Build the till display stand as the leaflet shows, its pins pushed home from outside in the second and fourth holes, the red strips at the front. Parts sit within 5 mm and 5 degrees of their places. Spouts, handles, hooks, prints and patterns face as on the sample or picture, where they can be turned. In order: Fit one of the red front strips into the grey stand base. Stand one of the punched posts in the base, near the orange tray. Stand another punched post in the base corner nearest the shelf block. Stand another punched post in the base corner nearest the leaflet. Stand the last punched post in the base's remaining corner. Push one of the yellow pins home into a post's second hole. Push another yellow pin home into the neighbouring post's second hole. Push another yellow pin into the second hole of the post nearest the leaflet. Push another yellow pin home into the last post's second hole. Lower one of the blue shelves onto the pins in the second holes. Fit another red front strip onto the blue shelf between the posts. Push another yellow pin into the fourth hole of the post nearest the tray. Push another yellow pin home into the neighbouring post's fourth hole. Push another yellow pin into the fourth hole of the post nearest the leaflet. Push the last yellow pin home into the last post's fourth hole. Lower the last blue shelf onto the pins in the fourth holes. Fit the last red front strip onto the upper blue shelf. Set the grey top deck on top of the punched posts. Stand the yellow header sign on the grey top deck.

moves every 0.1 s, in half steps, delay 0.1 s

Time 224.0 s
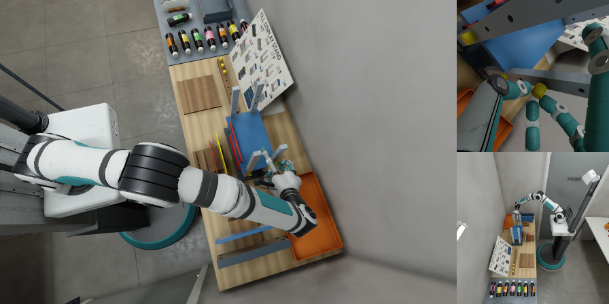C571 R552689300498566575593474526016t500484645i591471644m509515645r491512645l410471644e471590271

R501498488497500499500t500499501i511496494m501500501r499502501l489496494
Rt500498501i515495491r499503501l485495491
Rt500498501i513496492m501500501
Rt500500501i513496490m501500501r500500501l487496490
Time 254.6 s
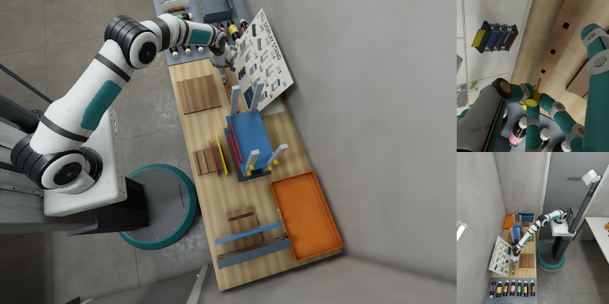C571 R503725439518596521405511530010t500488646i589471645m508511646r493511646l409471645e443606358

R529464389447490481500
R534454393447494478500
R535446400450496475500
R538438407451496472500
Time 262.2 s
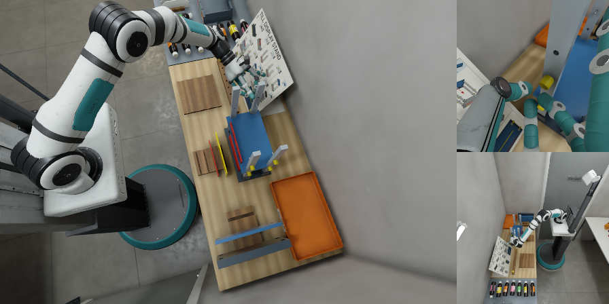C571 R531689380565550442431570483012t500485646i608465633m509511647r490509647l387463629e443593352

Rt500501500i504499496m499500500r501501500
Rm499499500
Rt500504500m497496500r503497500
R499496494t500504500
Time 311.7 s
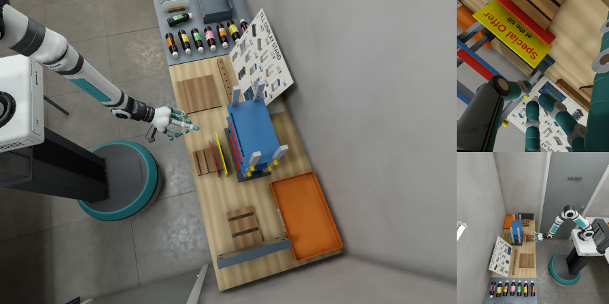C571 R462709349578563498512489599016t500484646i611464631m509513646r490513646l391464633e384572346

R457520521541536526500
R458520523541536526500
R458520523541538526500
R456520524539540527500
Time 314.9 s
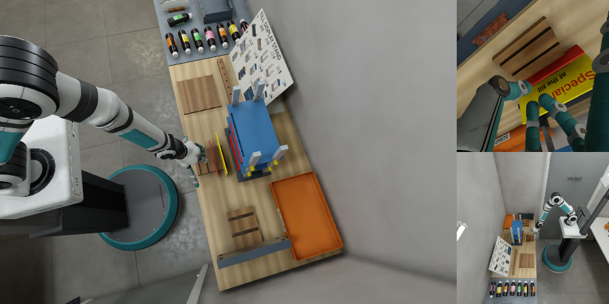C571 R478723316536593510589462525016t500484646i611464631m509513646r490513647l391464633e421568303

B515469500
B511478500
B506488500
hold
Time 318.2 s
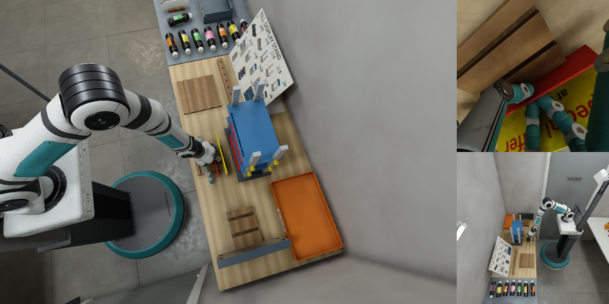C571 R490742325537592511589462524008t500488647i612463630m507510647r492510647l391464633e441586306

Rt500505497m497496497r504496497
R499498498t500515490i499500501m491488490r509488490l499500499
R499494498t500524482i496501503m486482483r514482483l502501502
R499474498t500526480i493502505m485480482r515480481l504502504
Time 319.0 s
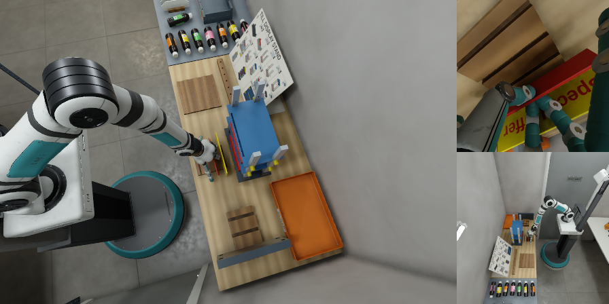C571 R490735325537592511589462524001t500492645i604466637m506506646r494506646l397467637e438580305

Ri495502503
Ri494502504r514482484
hold
R499498498
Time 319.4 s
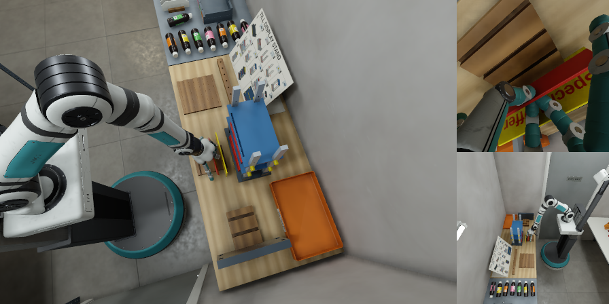C571 R490733325537592511589462524001t500492645i597469641m506507646r494506646l400468640e437579304

hold
R498486496
R495466496502500504500
R494452494501498506500
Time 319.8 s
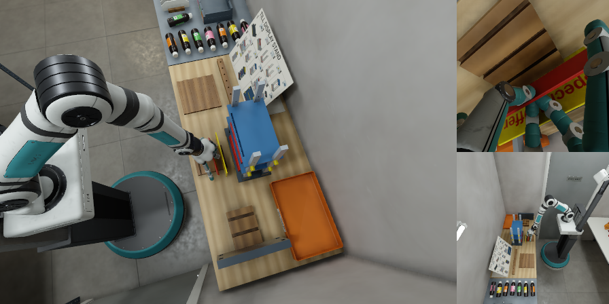C571 R490732325537592511589462524001t500492645i594470644m506507646r494506646l401468640e436578304

R496448493501498506500
R501450493
R506452494503500501500
R511458499503500501500
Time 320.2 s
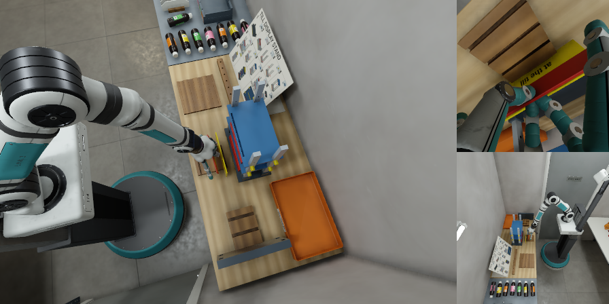C571 R490722324533594512590465525001t500492645i593470644m506507646r494506646l401468640e431570300

R517466502503498501500
R522472504
R523476506502500499500
R522478507
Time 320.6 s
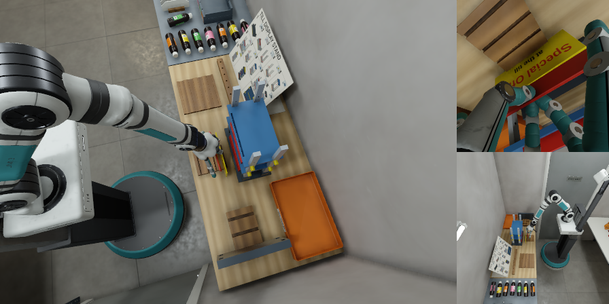C571 R493714325533593514590464525001t500492645i593470644m506507646r494506646l401468640e428566298

R519476506502502499500
R514472506504502498500
R508468502503502496500
R503462501503502496500
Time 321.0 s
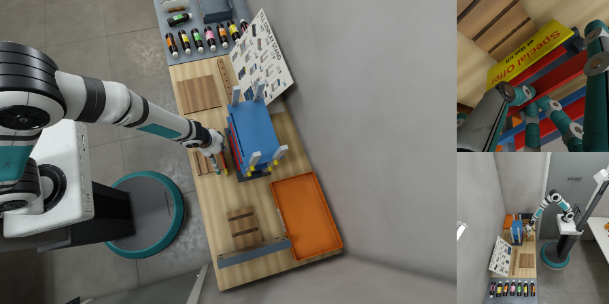C571 R498709327534593516590463524001t500492645i593470644m506507646r494506646l401468640e426564297

R498456501504502498500
R497450499504502498500
R499444498504502500500
R500440500504502503500
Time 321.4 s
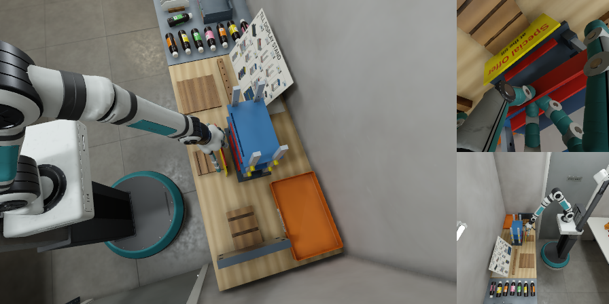C571 R498700328536592517590461521001t500492645i593470644m506507646r494506646l401468640e421560295

R504438498503502505500
R509436500503500505500
R513434500503500505500
R519436501503500505500t500525480m485482484r515483484
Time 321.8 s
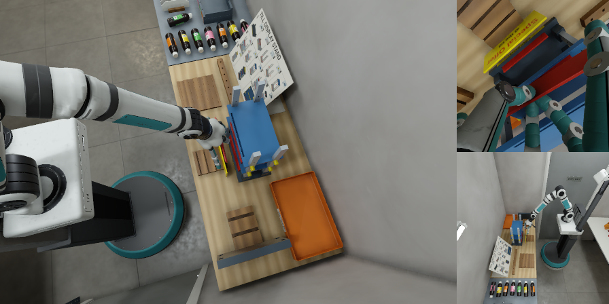C571 R499687328533592519591463520001t500492645i593470644m506507646r494506646l401468640e414554291

R522440502503500505500
R529448503
R537460505503500501500
R542478507503500501500
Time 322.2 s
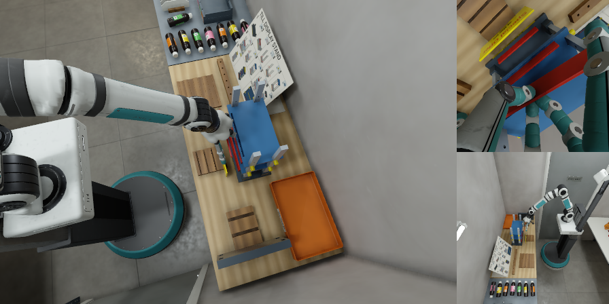C571 R504675329530593520592466519001t500492645i593470644m506507646r494507646l401468640e411552289

R547496507
R536504504502500499500
R514502501
hold
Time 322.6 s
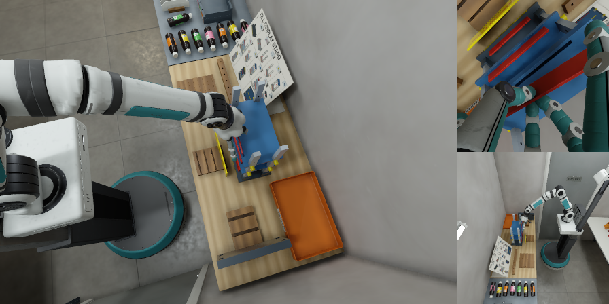C571 R514673331530593521592466519001t500492645i593470644m506507646r494507646l401468640e416555290

hold
hold
hold
hold
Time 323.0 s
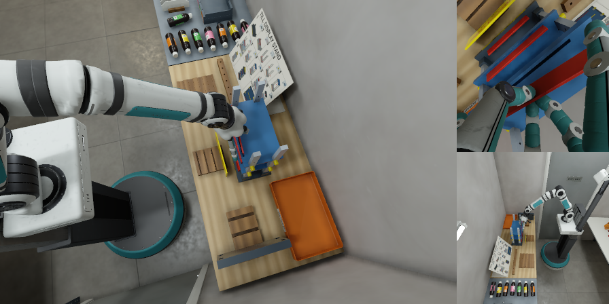C571 R514673331530593522592466518001t500492645i593470644m506507646r494507646l401468640e416555290

R500498496
hold
hold
hold
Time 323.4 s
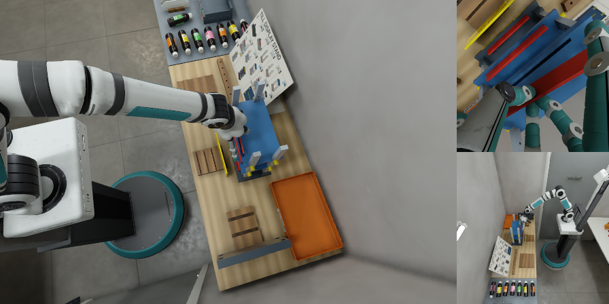C571 R514673331530593522592466518001t500492645i593470644m506507646r494507646l401468640e416555290

R498504496
R498510496503498501500
R498510496
R499508498
hold
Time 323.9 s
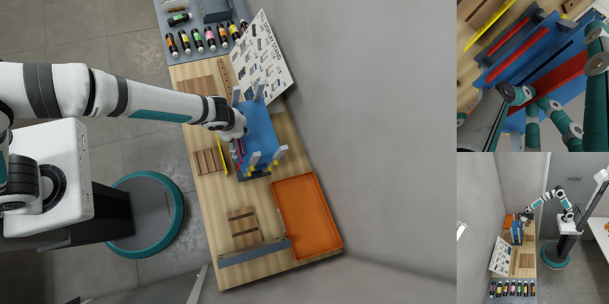C571 R514675331529593523592466519001t500492645i593470644m506507646r494507646l401468640e417556290

R496504497
R494502497
R493502495499500503500
R500502496497498515500
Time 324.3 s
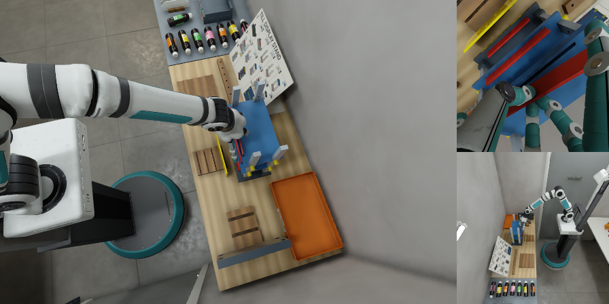C571 R513676331529593523592466519001t500492645i593470644m506507646r494507646l401468640e418556290

R508502498493496529500
R512504496490496528500
R510508493489498517500m484483484r514483485
R503508496488500507500
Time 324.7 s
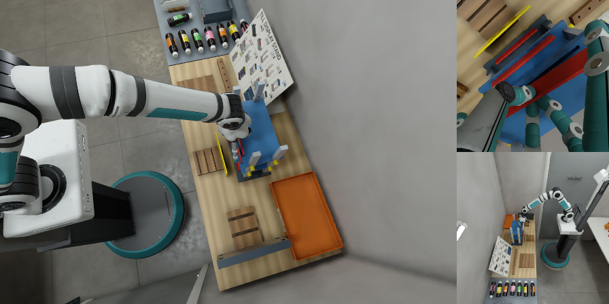C571 R514677331514597519596482522001t500492645i593470644m506507646r495507646l401468640e424561292

R496508502486500499500
R497508506485500497500
R496510509487500498500
R497506504492500498500
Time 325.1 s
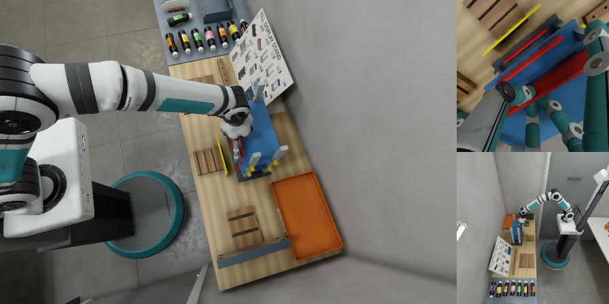C571 R515680331512599508596486524001t500492645i593470644m505507646r494507646l401468640e426563295

hold
hold
hold
Rt500520486m488487488r511487489
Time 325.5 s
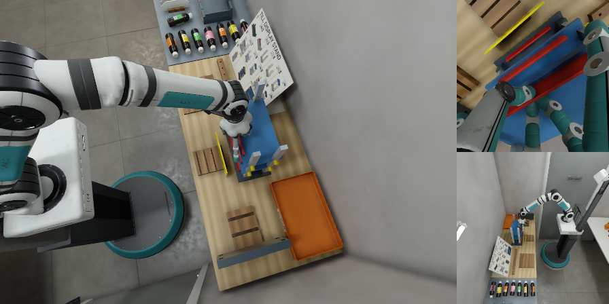C571 R515681332513599505596486525001t500492645i593470644m505507646r494507646l401468640e426564297

Rt500507496m496495497r504495497
Rt500499500m500501500r500501500
hold
Rt500500499m500500499r500500499
Rt500500499m500500499r500500499
Rt500498499m501502499r499502499
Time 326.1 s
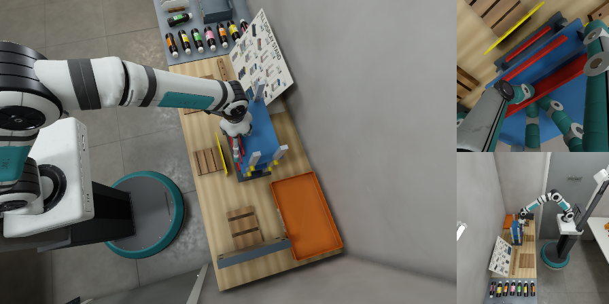C571 R515681332513599505596486525006t500489645i593470644m507509646r493509646l401468640e426564297

Rt500496500m502503500r498503500
Rt500496500
Ri507498495m501502501r499503501l495498496
Rt500499501i511497493m501502500r499502500l491497493
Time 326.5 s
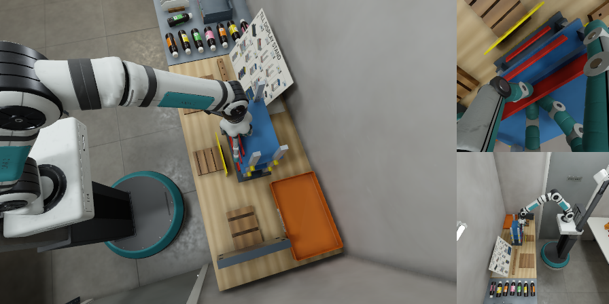C571 R515681332513599505596486525012t500486645i593470644m508511646r491511646l401468640e426564297

Rt500499501i512496492m501502500l493498495
Rt500499501i511496492
R499494498l496499496
R499490498m500501501l495498495
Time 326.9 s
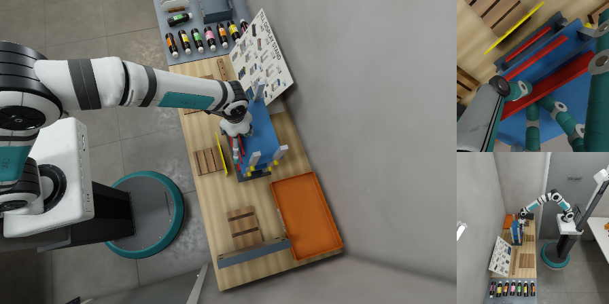C571 R515681332513599505596486525016t500484646i606466635m509513646r491513646l394466635e426564297

R498472496i504499497l494498495
R499454494t500497500m501502500r499502500
R509440482498504496500t500494501i504499496m503504500r497505501
R519430467494510494500t500491501m505507500r495508501
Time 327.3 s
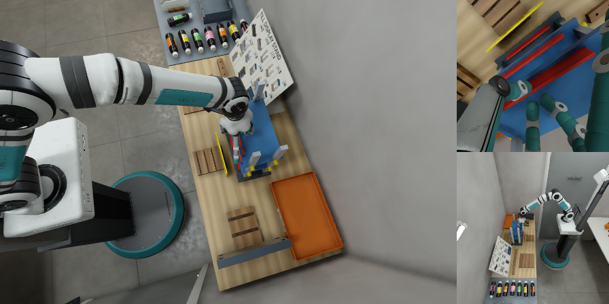C571 R515675331513599505596486525017t500483646i610464632m510514647r490513646l388464630e424562296

R534418453492512493500t500490500m507509500r493509500
R543410441488514495500t500491500m506508500r494508500
R546412428487516498500
R546422419488518499500t500497500
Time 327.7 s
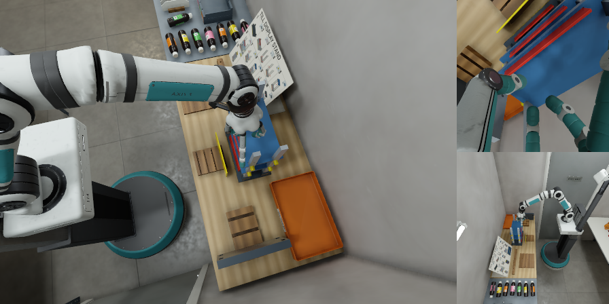C571 R522658322517598498597483517039t500472647i613464629m516522646r484522646l387464629e421559292

R547444405488520499500
R548470398488522502500
R551512400488528504500
R550546406491532505500
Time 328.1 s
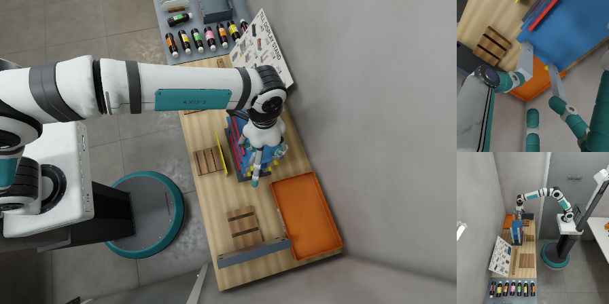C571 R532646303516598487599485504045t500469647i613464629m518525646r482525647l387464629e426561288

R538566405492532506500
R521568403495534507500
R499570403499534507500
R485572408503536505500
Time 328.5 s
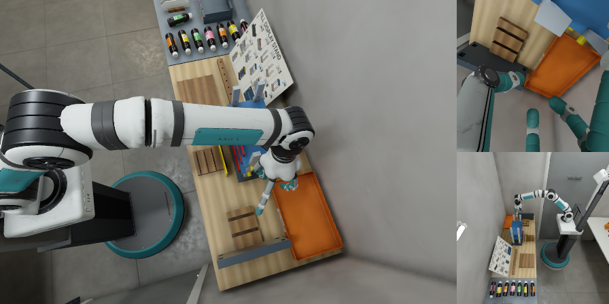C571 R541659282506598479598490480045t500469647i613464629m518525646r482525647l387464629e438573283

R476578416509542500500
R474582421513550495500
R477578415512556493500
R484574406510556493500
